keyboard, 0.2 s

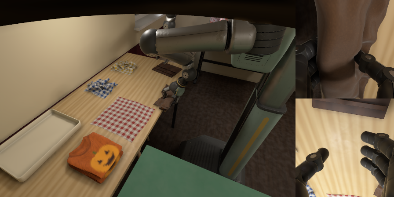R 102 524 1063, -13 99 7, 88 15 -45, 48, tips 0 -34 145, 23 32 146, 0 32 147, -23 32 146. L 130 659 787, -38 90 19, -82 -43 39, 22, tips 0 20 144, 23 -18 146, 0 -19 146, -23 -18 146. Base. Camera 1446, 0 64 77, 100 -1 0

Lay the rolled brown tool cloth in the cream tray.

L> d2 s1 i1 j2 x6
